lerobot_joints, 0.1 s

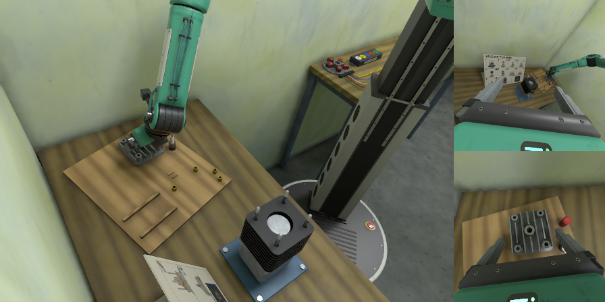R joints 22 66 -75 68 47 -61 -35, 306 -718 72, -27 -50 -82, -88 47 0, 110. L joints 26 33 -21 112 -88 66 -24, 556 101 521, 18 -92 -34, -91 -29 29, 110. Torso joints 933. Camera 889 -359 754, -68 -12 -72, -29 95 11
{"right_j1.pos": 22.2, "right_j2.pos": 65.6, "right_j3.pos": -75.2, "right_j4.pos": 68.5, "right_j5.pos": 47.3, "right_j6.pos": -60.8, "right_j7.pos": -34.9, "right_grip.pos": 100, "left_j1.pos": 26.2, "left_j2.pos": 33.5, "left_j3.pos": -20.7, "left_j4.pos": 112.4, "left_j5.pos": -88.0, "left_j6.pos": 66.0, "left_j7.pos": -24.0, "left_grip.pos": 100, "t1.pos": 933.1}

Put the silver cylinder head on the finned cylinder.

{"right_j1.pos": 21.2, "right_j2.pos": 63.5, "right_j3.pos": -75.2, "right_j4.pos": 63.6, "right_j5.pos": 47.5, "right_j6.pos": -57.9, "right_j7.pos": -36.4, "right_grip.pos": 100, "left_j1.pos": 26.2, "left_j2.pos": 33.5, "left_j3.pos": -20.7, "left_j4.pos": 112.4, "left_j5.pos": -87.9, "left_j6.pos": 66.0, "left_j7.pos": -24.0, "left_grip.pos": 100, "t1.pos": 933.2}
